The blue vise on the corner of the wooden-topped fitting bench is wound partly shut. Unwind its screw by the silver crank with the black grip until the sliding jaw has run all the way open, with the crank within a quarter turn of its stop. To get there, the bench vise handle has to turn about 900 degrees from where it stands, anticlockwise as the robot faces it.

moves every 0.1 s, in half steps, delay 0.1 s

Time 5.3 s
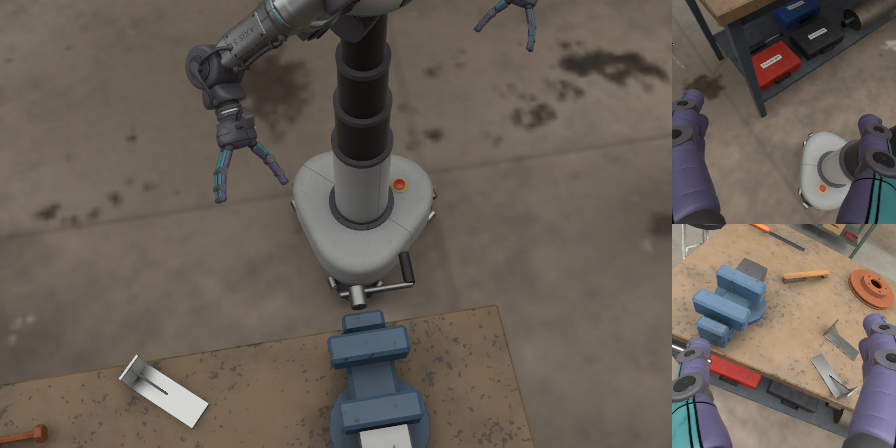C566 R470724363527545415419463454083t500450596i508549597m492549597e501671410 L573761457462557427414508551083t500550596i508451597m492451597e595694524

hold
R504506501499494504500t500504500i500496500m500496500
R513516500497486513500t500507500i500493500m500493500
R522530497497474523500t500510500i500490500m500490500
R530542498497464533500t500511500i500490500m500490500
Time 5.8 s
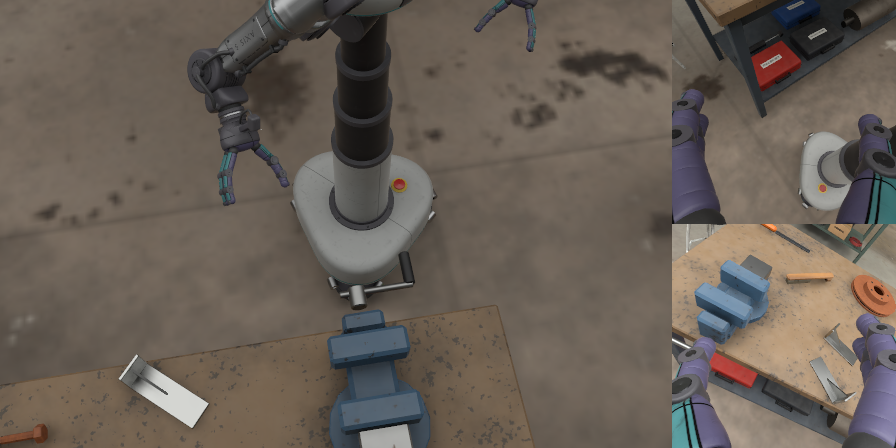C566 R473727363532547418428455447074t500457596i508542597m492542597e501672407 L573761457462557427414508551083t500550596i508451597m492451597e595694523

R533548500496458538500t500509500i500489500m500489500
R536548503495456539500t500507500i500490500m500490500
R536548506495456539500t500505500i500496500m500496500
R537550508495458539500t500505500i500496500m500496500
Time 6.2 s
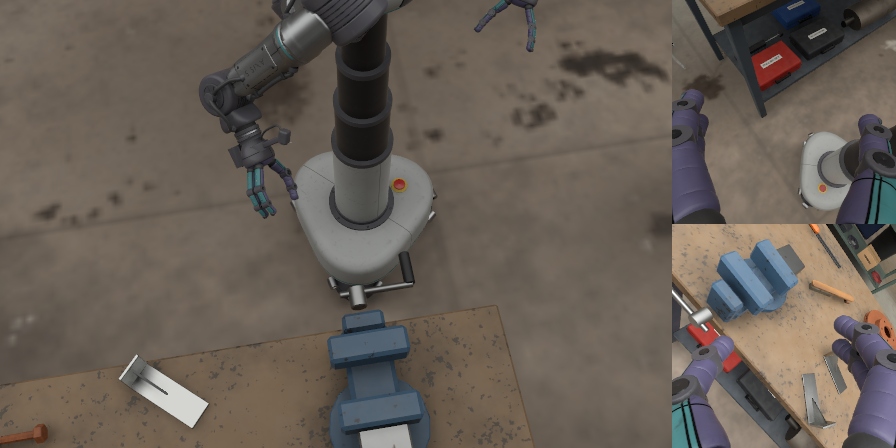C566 R481738364542555428465437431054t500466596i508531597m492531597e504678401 L573761457462557427414508551083t500550596i508451597m492451597e595694523

R537550508496458538500t500504500i500493499m500493499
R535548510496456538500t500496500i500499500m500499500
R536546513495456539500t500498500i500500499m500500499
R536546516495456539500t500501499i500502500m500502500e548540494
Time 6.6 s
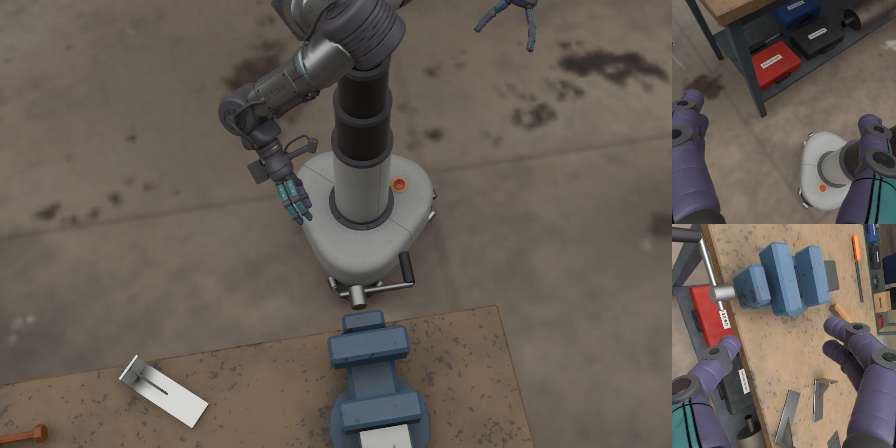C566 R489749366546566440508430429051t500466597i508529597m492529597e511684398 L573761457462557427414508551083t500550596i508451597m492451597e595694523

R535548517495456539500
R534548519495458539500
R534546522495458539500
R534546524496458538500
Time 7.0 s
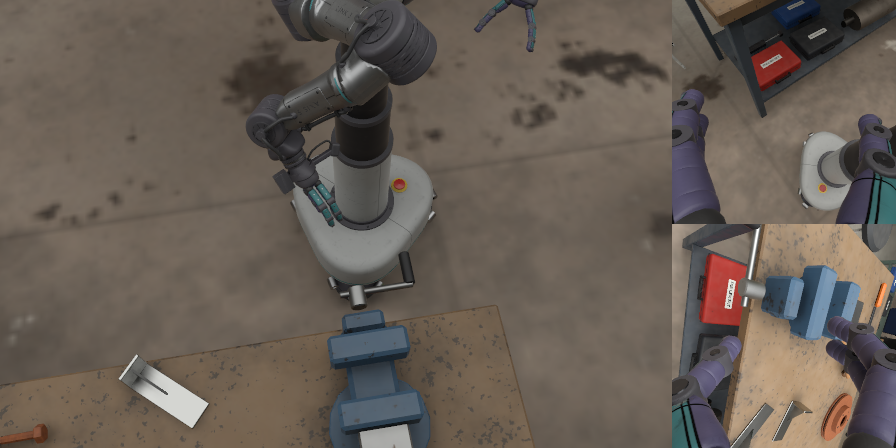C566 R496760371542577452550436441049t500469596i508530597m492530597e522693399 L573761457462557427414508551083t500550596i508451597m492451597e595694523

R534544524496456538500
R534544524495456539500
R533544526495458539500
R532544530495458539500
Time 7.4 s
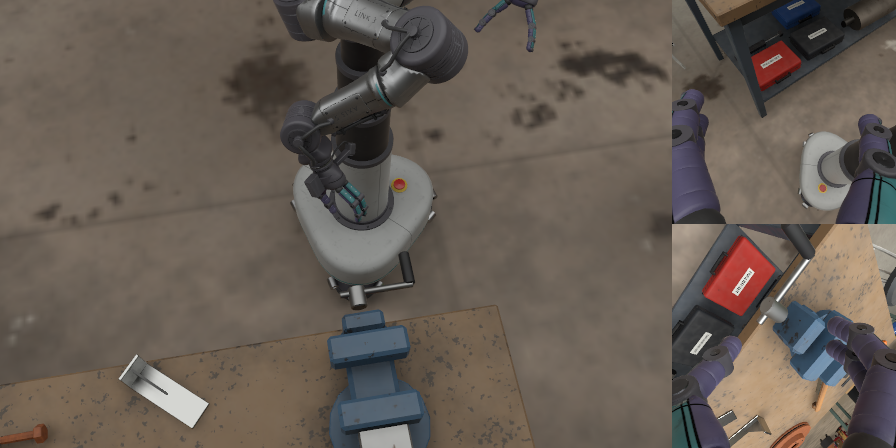C566 R504770376532586461582454465049t500469596i508530597m492530597e534703407 L573761457462557427414508551083t500550596i508451597m492451597e595694523

R531544532495458539500e544528555
R531544532496458538500e530504549
R531542532496458538500e523500549
R531538532496458538500e524508557
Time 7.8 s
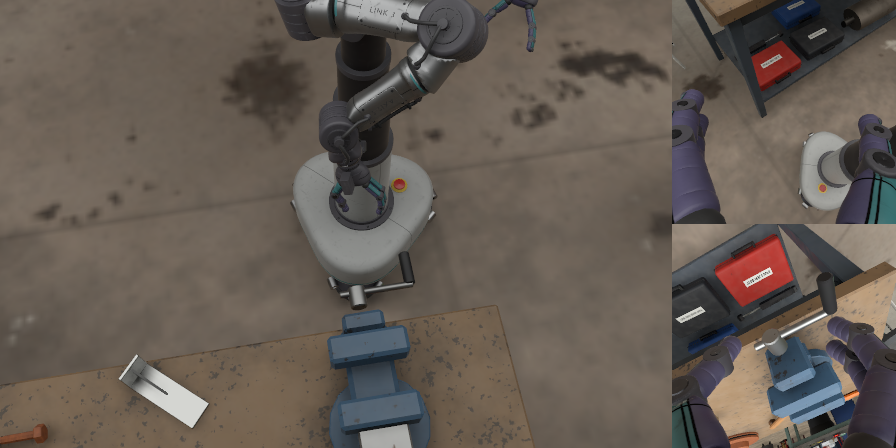C566 R510780383518592466598480496049t500469596i508530597m492530597e542706418 L573761457462557427414508551083t500550596i508451597m492451597e596694523

R526532528496466530500e517506546
R517522521497476520500e505494522
R509512512499486512500e501492508
Re500496503
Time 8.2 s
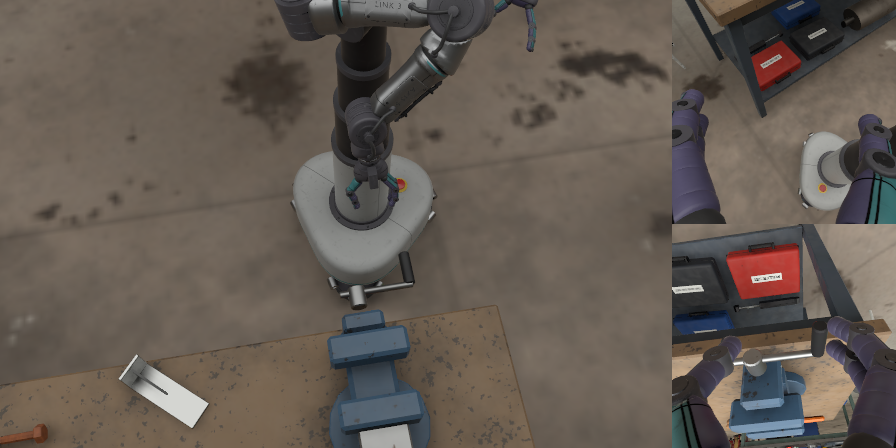C566 R514785388508594467599497516049t500469596i508530597m492530597e544706425 L573761457462557427414508551083t500550596i508451597m492451597e595694523

hold
hold
R509512492t500502500i500498500m500498500e496498486
R519526479t500505500i500495500m500495500e493500474
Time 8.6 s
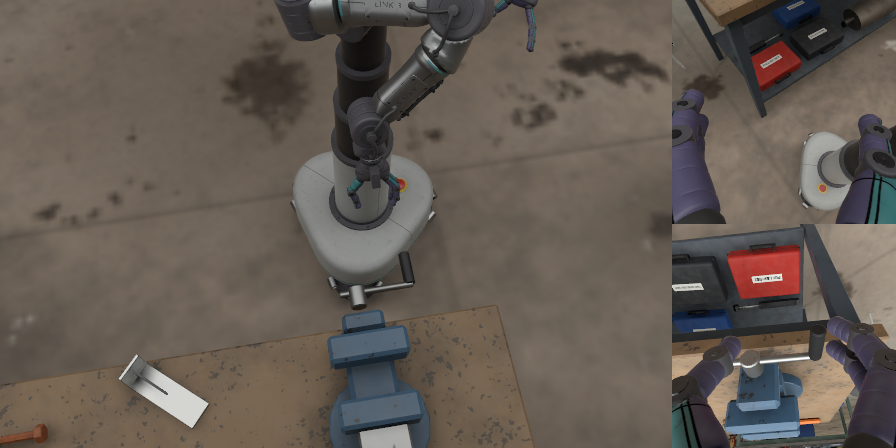C566 R515786387508594467599498516048t500470596i508529597m492529597e544706424 L573761457462557427414508551083t500550596i508451597m492451597e595694523

R529538467e488506460
R535550459t500505500i500495500m500495500e482512448
R534554453499500502500t500505500i500495500m500495500e481522447
R530554449t500505500i500495500m500495500e483534454
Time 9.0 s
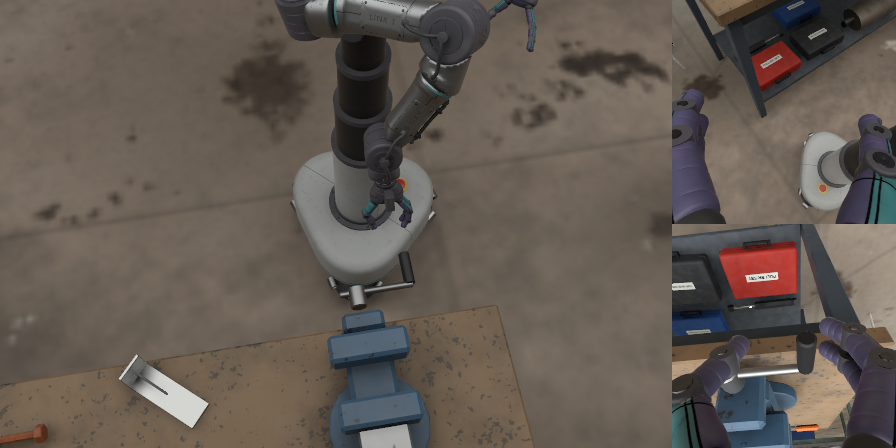C566 R522796379507594466599498516037t500475596i508524597m492524597e541709414 L573761457462557427414508551083t500550596i508451597m492451597e595694523

R526552447t500505500i500495500m500495500e484540459
R522550446t500504500i500495500m500495500e478542457
R517544450t500504500i500495500m500495500e475536460
R512536456t500504500i500495500m500495500e474534462
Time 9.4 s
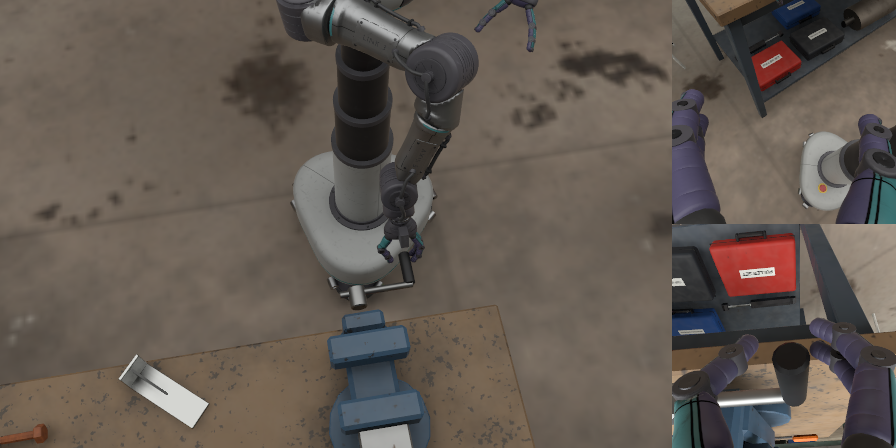C566 R527807367507594466599498516027t500480596i508518597m492518597e536718404 L573762457462557427414508551083t500550596i508451597m492451597e595694523

R508526468t500504500i500495500m500495500e479522471
R503516480t500504500i500495500m500495500e485516483
R500508490t500504500i500495500m500495500
Rt500504500i500495500m500495500
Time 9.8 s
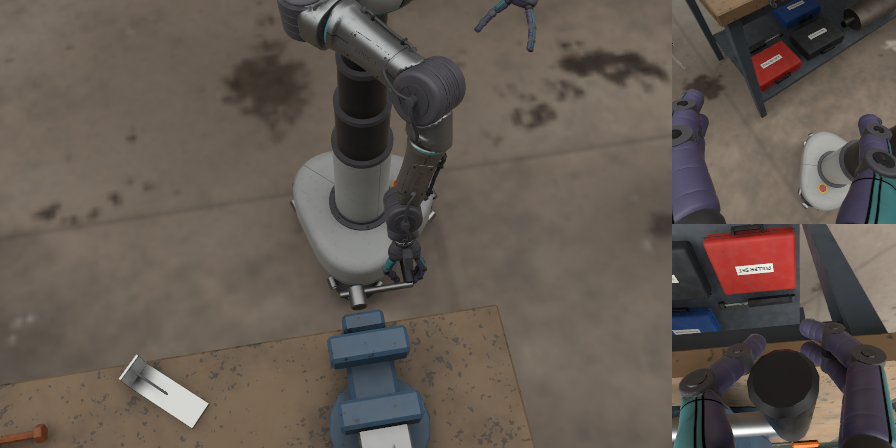C566 R528812362507594466599498516017t500485596i508513597m492513597e532721400 L573761457462557427414508551083t500550596i508451597m492451597e595694523

Rt500504500i500495500m500495500
Rt500504500i500495500m500495500
Rt500504500i500495500m500495500
Rt500504500i500495500m500495500
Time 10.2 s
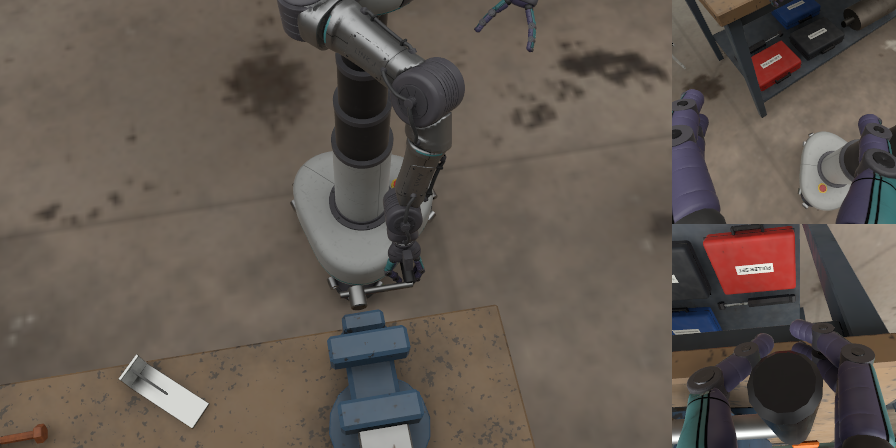C566 R528812362507594466599498516007t500490596i508508597m492508597e532721400 L573761457462557427414508551083t500550596i508451597m492451597e595694523

Rt500504500i500495500m500495500
R499502502t500504500i500495500m500495500
R499516502t500504500
R496534499t500504501
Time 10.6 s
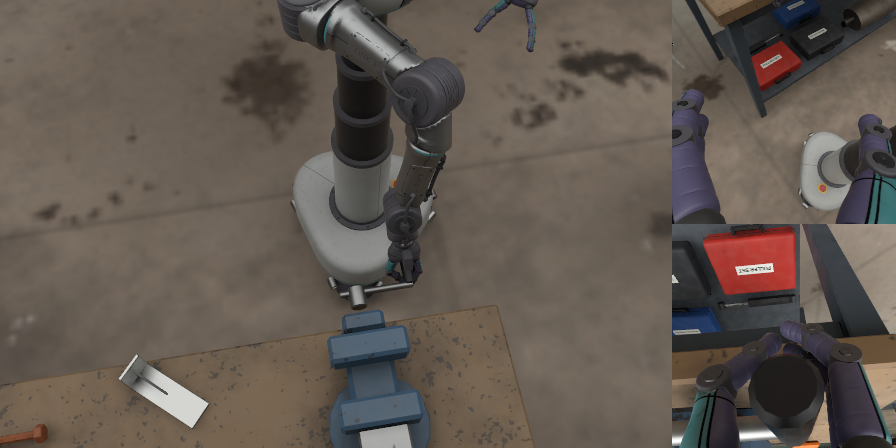C566 R528813362507594466599498516000t500494596i508503597m492503597e532723400 L573761457462557427414508551083t500550596i508451597m492451597e595694523

R484560498t500501500i500498499m500498499
R467580494t500509495i500492496m500492496
R439586490t500519487i500483490m500483490
R411576486t500526478i500477484m500477484
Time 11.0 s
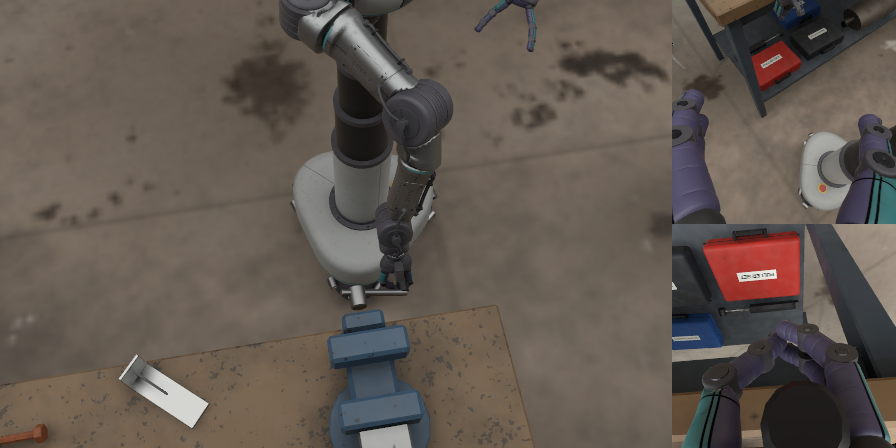C566 R522829361507594466599499516000t500498594i508500596m492500596e527739399 L573762457462557427414508551083t500550596i508451597m492451597e595694523

R388550483t500519486i500482489m500482489
R378520480t500506496i500493496m500493496
R378484480t500493506i500504504m500504504
R384452483t500488508i500508505m500508505
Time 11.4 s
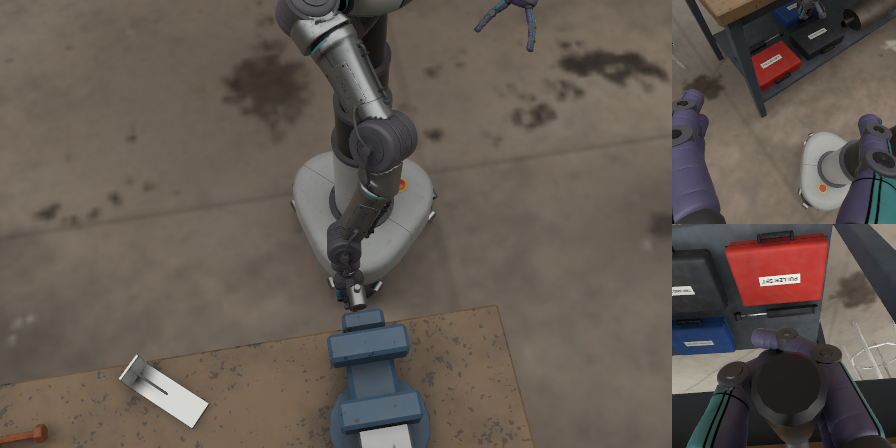C566 R497834357507594466599499516000t500510587i508491591m492491592e514747393 L573761457462557427414508551083t500550596i508451597m492451597e595694523

R404422486
R427400489t500490507
R461384495m500503501
R492376501
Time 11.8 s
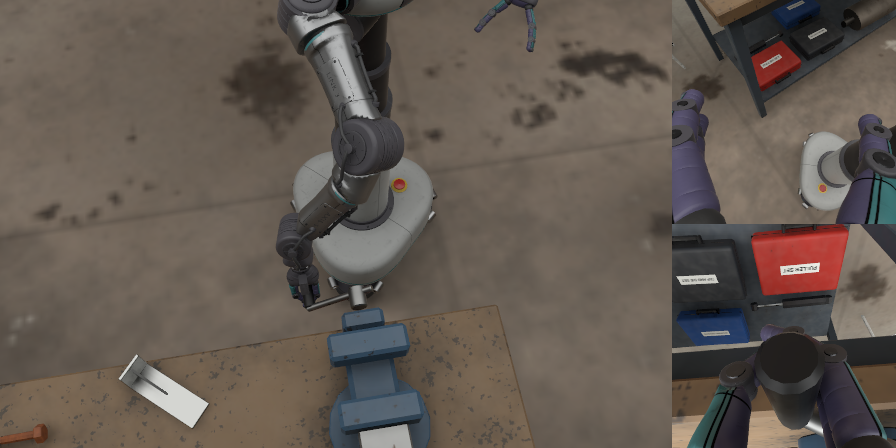C566 R482814355507594466599499516000t500507591i508493593m492496594e512732387 L573761457462557427414508551083t500550596i508451597m492451597e595694523

R525380507e543398511 Le500498500
R558392510t500505496i500496497m500494496
R590412515t500516487i500488491m500486490
R610438518t500520481i500485487m500484486
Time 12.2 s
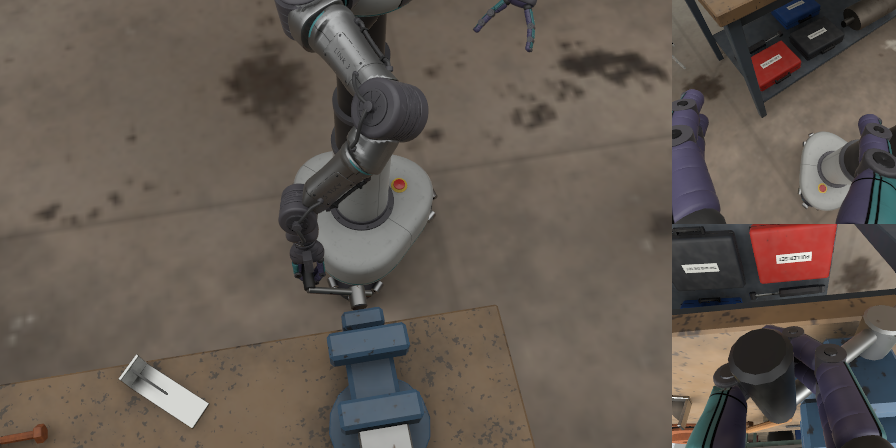C566 R492792356507594466599498516000t500504591i508492592m492493592e522712392 L573761457462557427414508551083t500550596i508451597m492451597e595694523

R622474520t500517484i500486489m500485488
R625506519t500517486i500486490m500486490
R616540518t500513491i500489493m500489493
R599570517t500511494i500491494m500491495
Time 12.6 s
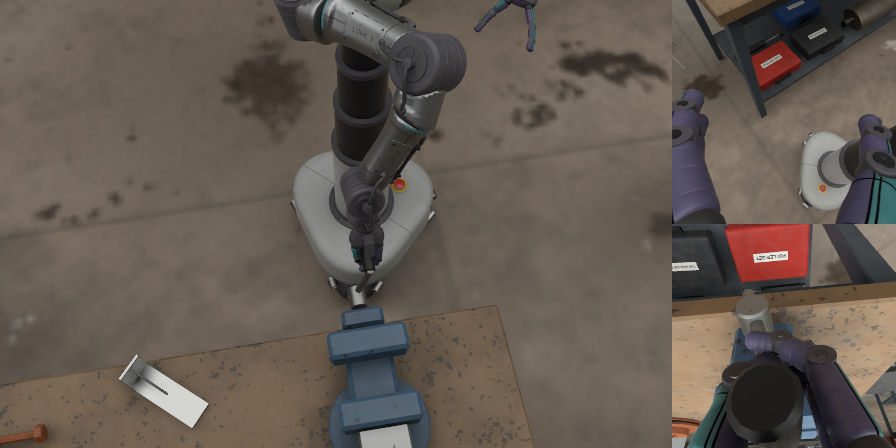C566 R518792360507594466599498516000t500512586i508485588m492486588e533708403 L573761457462557427414508551083t500550596i508451597m492451597e595694523

R574594513t500511492
R545610507t500510492i500494494m500493494
R509618502t500505496i500498498m500498498
R477618497t500484508i500517508m500517507
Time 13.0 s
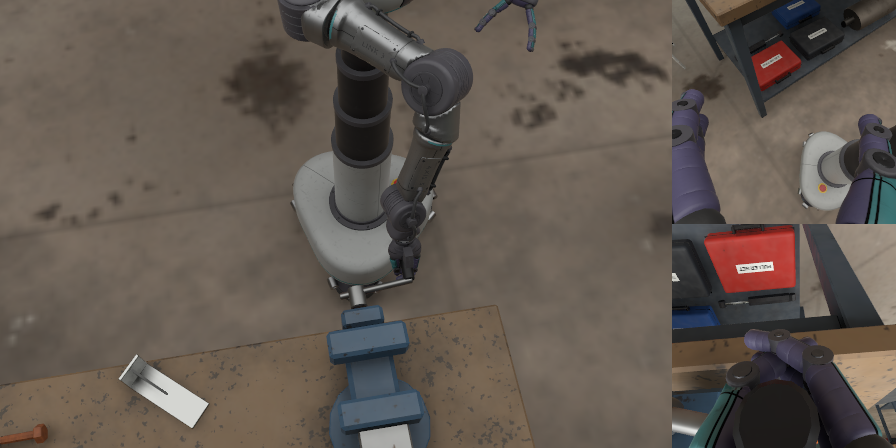C566 R528815362507594466599498516000t500512588i508486589m492486590e535727404 L573761457462557427414508551083t500550596i508451597m492451597e595694523

R443606491500500500500t500492505i500508505m500508504
R416588484t500491505i500507505m500507504
R391560480i500504503e440576486
R378528480t500493504
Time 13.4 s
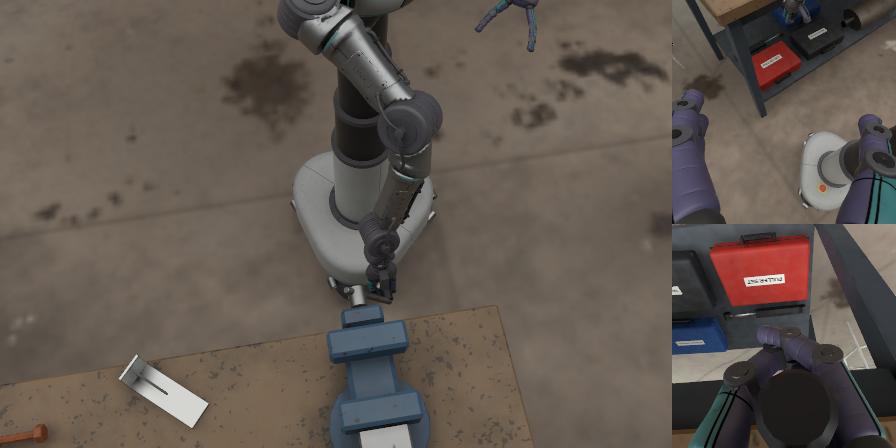C566 R513835360506594467599499516000t500508591i508492593m492492593e524748401 L573761457462557427414508551083t500550596i508451597m492451597e595694523

R375492481i500504502
R381462480
R397430482
R417404486m500503502
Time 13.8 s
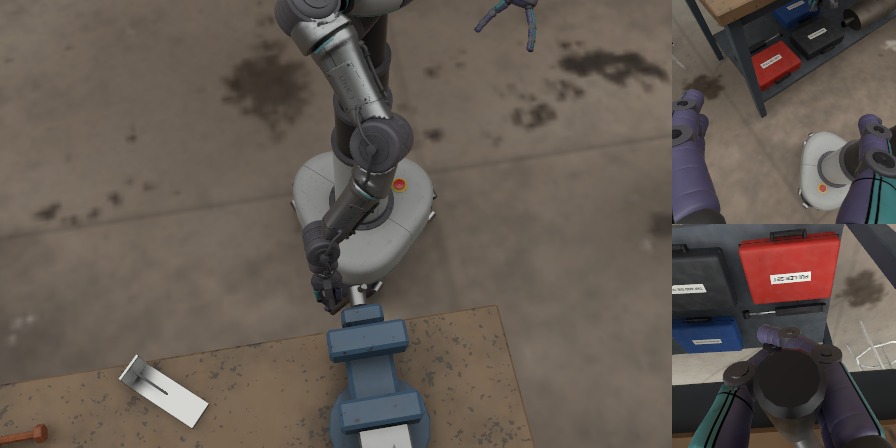C566 R491831356507594467599499516000t500508591i508491593m492492593e517750397 L573761457462557427414508551083t500550596i508451597m492451597e595694523

R445386492
R477376497t500494503m500503502
R513378503e544410502
R547386509t500505496i500496497m500494496e557414522
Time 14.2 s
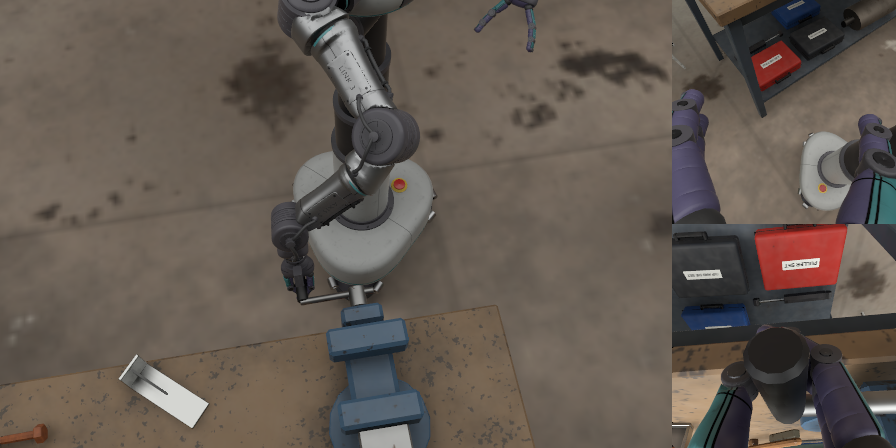C566 R483804355506594466599499516000t500506592i508491593m492492594e520731391 L573761457462557427414508551083t500550596i508451597m492451597e595694523

R580400515t500516486i500489491m500488491
R602428516t500519482i500486487m500485487
R616464517t500517484i500488489
R622496520t500513488i500490492m500489491
